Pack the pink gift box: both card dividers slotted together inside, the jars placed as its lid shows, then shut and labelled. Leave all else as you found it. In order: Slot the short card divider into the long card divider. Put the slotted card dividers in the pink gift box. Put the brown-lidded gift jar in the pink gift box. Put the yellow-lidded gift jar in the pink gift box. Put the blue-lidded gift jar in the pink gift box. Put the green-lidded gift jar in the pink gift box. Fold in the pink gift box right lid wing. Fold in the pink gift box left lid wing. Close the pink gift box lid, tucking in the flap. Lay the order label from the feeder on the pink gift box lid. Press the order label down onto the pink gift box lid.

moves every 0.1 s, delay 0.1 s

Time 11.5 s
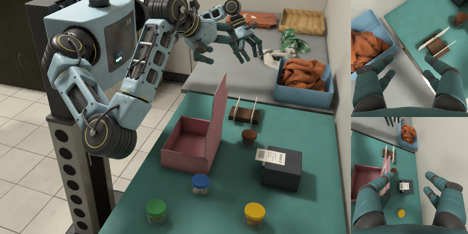C534 R529586457563562547577443472057t519464631i519538631m481538631r481462631e461610394 L579644580536583458418507444058t519536631i519462632m481462632r481538631e489628611

R503531445460483490500t500511498i500486497m500486497r500514497 L488513480498524504500t500494500i500505500m500505500r500495500
R498547451460482492500t500500501i500501500m500501500r500499500 L488513480497524504500i500506500m500506500r500494500
R494558456460481493500t500498500 L488513480496524503500t500495499i500505499m500505499r500495499
R491567460460481495500 L488513480495524503500t500490497i500514496m500514496r500486496
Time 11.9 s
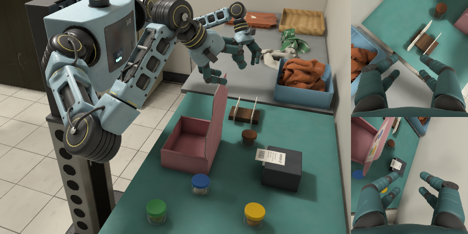C534 R531596437564572527569431519041t519471631i519528630m481528630r481472630e448608387 L575649573517584449404502471039t519527631i519471632m481471632r481529632e493626609

R490571462461481496500t500498500 L488513480494524502500t500499500i500502500m500502500r500498500
R490572463461481498500 L489514480493524502500
R489573464462480500500 L489514480493524501500t500505501
R489573464462480501500 L489514481492523501500
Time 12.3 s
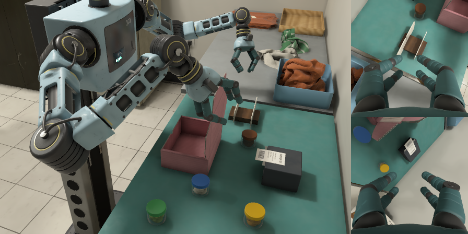C534 R529615426564576511560441555049t519467631i519532631m481532631r481468631e436609385 L571653567503581442400498493030t519523631i519477631m481477631r481523631e496627607

R489573465462480503500 L489513481491522501500
R489571466464481504500 L490512483491519500500i500499500m500499500r500501500e511500491
R490567468466482505500 L491510485492517500500e510497494
R491556473471485504500 L493509488493513500500e508497496
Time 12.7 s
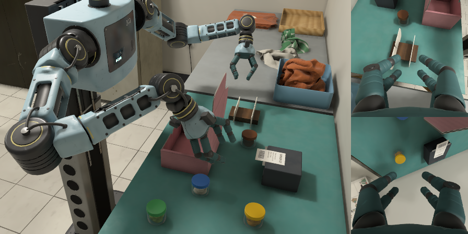C534 R527638414562578493545471585049t519467631i519532631m481532631r481468631e425608383 L568657561487576436402498518035t519526631i519475631m481475631r481525631e500628603

R493544479477488504500 L494506491494510500500
R495527487 L496504494496506500500
L497501497
R498505498497499500500
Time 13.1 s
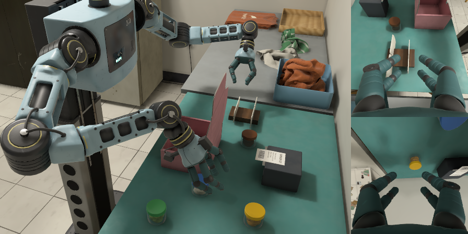C534 R525654406561577481532498595049t519467631i519532631m481532631r481468631e422609384 L566659558478571433405500530036t519526631i519474631m481474631r481526631e502627602

R499501500499500500500
hold
R499499500
hold
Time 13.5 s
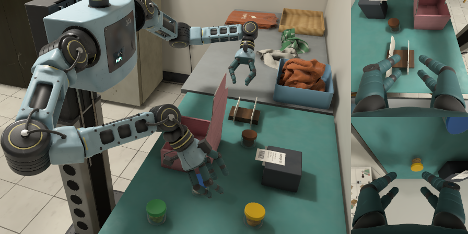C534 R524655406561577480531500595049t519467631i519532631m481532631r481468631e422609384 L566659557478571433405500531036t519526631i519474631m481474631r481526631e502627602

hold
L499500500
R498498499 L499500501
hold
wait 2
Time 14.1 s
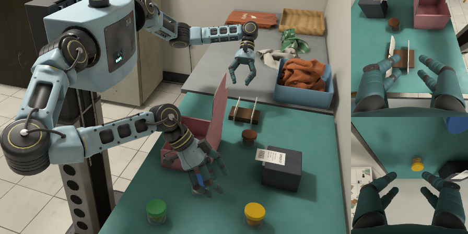C534 R524655406561577480532500595049t519467631i519532631m481532631r481468631e422609384 L566660558478571433405500531036t519526631i519474631m481474631r481526631e502627602

hold
L498512493500501500500t500496501i500506500m500506500r500494500
L498524487
L497536482t500495500
L497541483t500494500i500506500m500506500r500494500
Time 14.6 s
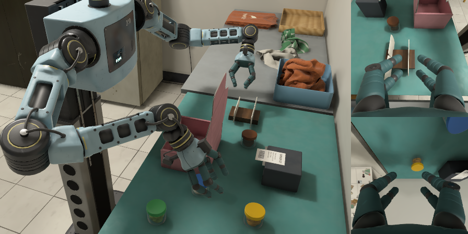C534 R524655406561577480532500595049t519467631i519532631m481532631r481468631e422609384 L566665555477571433405500532027t519522632i519479631m481479631r481521631e502629600

L497540487t500494500i500506500m500506500r500494500
L497536493t500494500i500506500m500506500r500494500
L498532497t500494500i500506500m500506500r500494500
R499500501 L499528499t500494500i500506500m500506500r500494500
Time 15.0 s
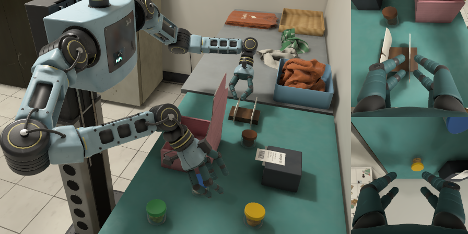C534 R524655405561577480532500595049t519467631i519532631m481532631r481468631e422609384 L565676551477570433405500532015t519516631i519484631m481484631r481516631e502632597

L499520500t500494500i500506500m500506500r500494500
Lt500494500i500506500m500506500r500494500
Lt500494500i500506500m500506500r500494500
Lt500494500i500506500m500506500r500494500
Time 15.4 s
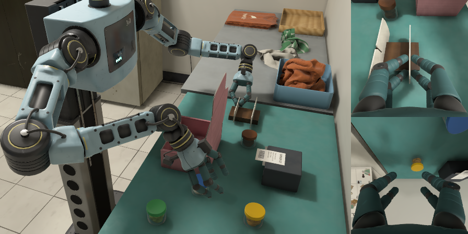C534 R524655406561577480532500595049t519467631i519532631m481532631r481468631e422609384 L565682551477571433405500532002t519509632i519491631m481491631r481509631e502634595

Lt500497498i500505497m500505497r500495497
Lt500494497i500510495m500510495r500490495
Lt500492495i500514492m500514492r500487493
Lm500513494
Li500512494m500512494r500488494
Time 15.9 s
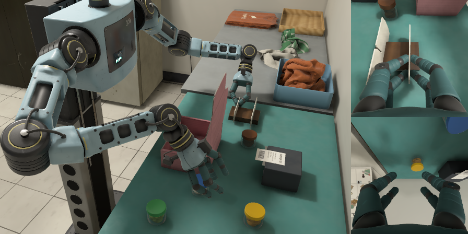C534 R524655406561577480532500595049t519467631i519532631m481532631r481468631e422609384 L565683551477571433405500532000t519507631i519493631m481493631r481507631e502634595

hold
hold
L499486500
L499472500
L499457499503496500500
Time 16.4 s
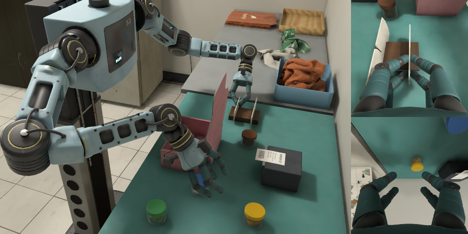C534 R524655406561577480532500595049t519467631i519532631m481532631r481468631e422609384 L565682551477571433405500532000t519507631i519493631m481493631r481507631e502634595

L499450498506490500500
L498457495510480501500
L497469492513471501500
L497483490514464501500
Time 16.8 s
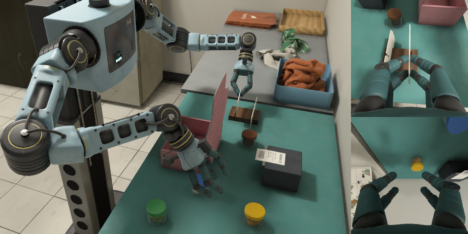C534 R524655406561577480532500595049t519467631i519532631m481532631r481468631e422609384 L565668551485576436402498520000t519507631i519493631m481493631r481507631e498631602

L497492489513459500500
L498498489510457499500
L498500488507456498500
L498501488503456496500
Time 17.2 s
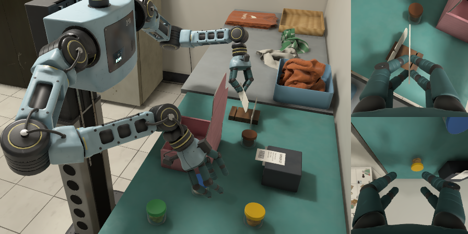C534 R524655406561577480532500595049t519467631i519532631m481532631r481468631e422609384 L566665548507584446402497482000t519507631i519493631m481493631r481507631e491632606

L497501488500456494500
L497501489497456492500
L497502489495456491500
L498502489492458490500
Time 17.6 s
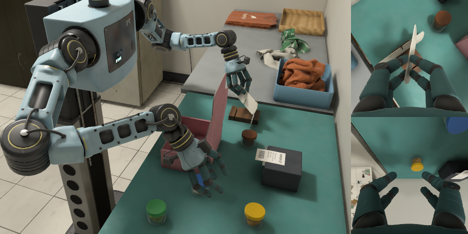C534 R524655406561577480532500595049t519467631i519532631m481532631r481468631e422609384 L566666545535584459421503439000t519507630i519493631m481492631r481506630e483636606

L499502490490460489500
L499501491490466489500
L498501494491473490500
L498501496494483493500t500494497m500514493r500490495
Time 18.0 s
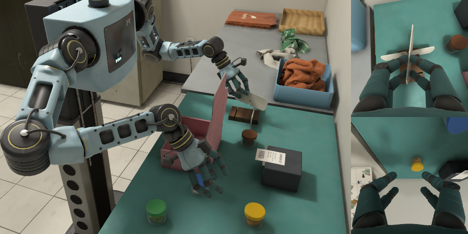C534 R524655406561577480532500595049t519467631i519532631m481532631r481468631e422609384 L566666541561575473458502409000t519506630i519493631m481492631r481506630e471646597

hold
hold
hold
hold
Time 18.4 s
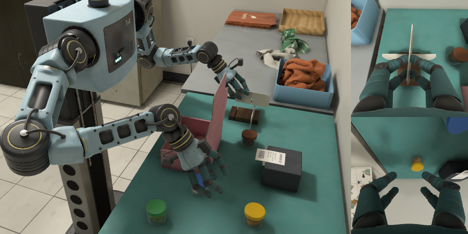C534 R524655406561577480532500595049t519467631i519532631m481532631r481468631e422609384 L566666541567571477468500405000t519507630i519493631m481493631r481506630e468648594

hold
hold
hold
hold
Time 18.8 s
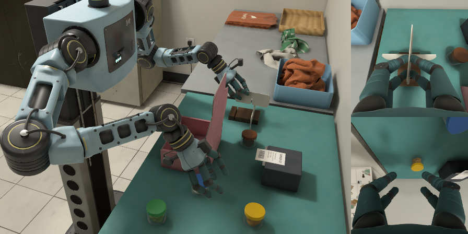C534 R524655406561577480532500595049t519467631i519532631m481532631r481468631e422609384 L566667540567571478468500405000t519507630i519493631m481493631r481506630e468648594

hold
hold
hold
hold
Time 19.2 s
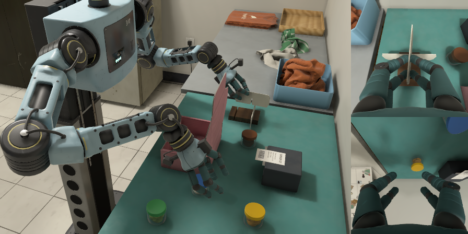C534 R524655406561577480532500595049t519467631i519532631m481532631r481468631e422609384 L566667541567571477468500405000t519507630i519493631m481493631r481506630e468648594

hold
hold
hold
hold
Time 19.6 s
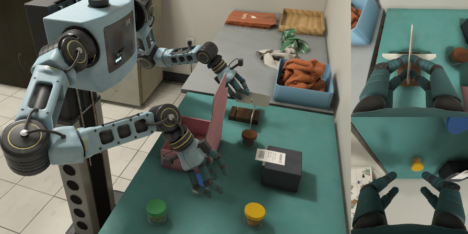C534 R524655406561577480532500595049t519467631i519532631m481532631r481468631e422609384 L566667541567571477468500405000t519507630i519493631m481493631r481506630e468648594

L505501498504496498500
L509503496507493497500
L509505495507493497500
L506505496505495498500
L502506499
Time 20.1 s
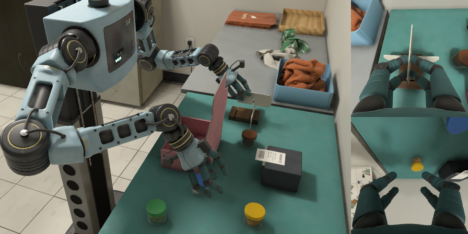C534 R524655406561577480532500595049t519467631i519532631m481532631r481468631e422609384 L569668539570570486474506404000t519507630i519493631m481493631r481506630e470650590

L500507501501499499500
L499510501
L499514501
L499517500
